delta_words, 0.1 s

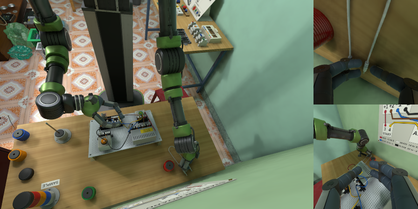R -80 555 246, 89 34 -31, -33 0 -94, 16, tips 0 -17 145, 12 16 146, -12 16 147. L 272 795 112, 11 89 -43, 73 22 64, 15, tips 0 17 129, 12 -16 130, -12 -16 131. Base. Camera 801, 12 86 51, 99 -13 0

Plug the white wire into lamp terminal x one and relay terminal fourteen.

R right 0 close 1t500499500i500500500m500500500 L right 0 close 10t500496500i500504500m500504500 B500500500
